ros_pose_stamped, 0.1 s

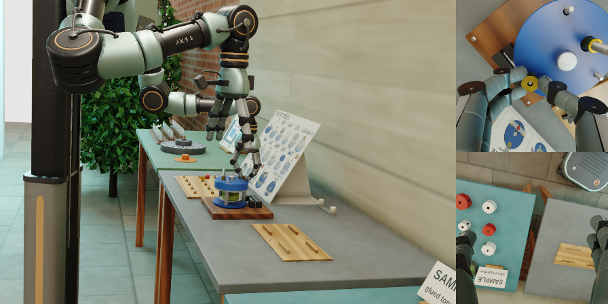R 384 -371 349, 3 0 -100, -50 87 -1, 126, tips 0 -75 146, 12 74 147, -12 74 147. L 426 316 125, 0 0 -100, -94 35 0, 11, tips 0 15 145, 12 -14 147, -12 -13 147. Base. Camera 407 -1477 519, -2 98 -18, 100 4 7
right_pose: {position: {x: 0.3836, y: -0.3706, z: 0.3488}, orientation: {x: -0.260, y: 0.966, z: -0.002, w: 0.013}}
right_gripper: {position: 0.1261}
right_thumb: {thumb_x: 0.0000, thumb_y: -0.0749, thumb_z: 0.1456}
right_index: {index_x: 0.0115, index_y: 0.0737, index_z: 0.1467}
right_middle: {middle_x: -0.0115, middle_y: 0.0737, middle_z: 0.1467}
left_pose: {position: {x: 0.4265, y: 0.3155, z: 0.1254}, orientation: {x: 0.569, y: -0.823, z: -0.002, w: 0.000}}
left_gripper: {position: 0.0109}
left_thumb: {thumb_x: 0.0000, thumb_y: 0.0146, thumb_z: 0.1453}
left_index: {index_x: 0.0115, index_y: -0.0136, index_z: 0.1467}
left_middle: {middle_x: -0.0115, middle_y: -0.0131, middle_z: 0.1467}
base: {forward: 0.0000, left: 0.0000, turn_left: 0.000}

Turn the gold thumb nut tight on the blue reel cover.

right_pose: {position: {x: 0.3837, y: -0.3706, z: 0.3488}, orientation: {x: -0.259, y: 0.966, z: -0.002, w: 0.013}}
right_index: {index_x: 0.0115, index_y: 0.0736, index_z: 0.1468}
right_middle: {middle_x: -0.0115, middle_y: 0.0736, middle_z: 0.1468}
left_pose: {position: {x: 0.4265, y: 0.3167, z: 0.1257}, orientation: {x: 0.328, y: -0.945, z: -0.002, w: 0.000}}
left_gripper: {position: 0.0000}
left_thumb: {thumb_x: 0.0000, thumb_y: 0.0055, thumb_z: 0.1417}
left_index: {index_x: 0.0115, index_y: -0.0073, index_z: 0.1446}
left_middle: {middle_x: -0.0115, middle_y: -0.0059, middle_z: 0.1442}
base: {forward: 0.0000, left: 0.0001, turn_left: 0.000}
